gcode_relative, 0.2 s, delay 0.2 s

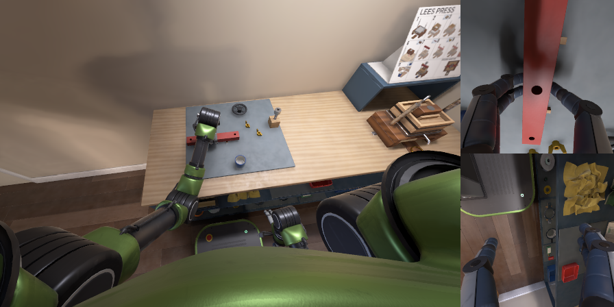R 130 -213 703, 25 0 -97, 97 0 25, 126, tips 0 -75 146, 12 74 147, -12 74 147. L 597 7 841, -1 0 -100, 100 -1 -1, 34, tips 0 25 144, 12 -25 146, -12 -25 146. Base. Head -9 60. Camera 98 -11 1526, 49 -7 -87, -15 -99 0

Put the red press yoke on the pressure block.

T2 G91 G1 X-12.7 Y-38.1 Z43.2 A0.0 B0.0 C0.0 S18.5
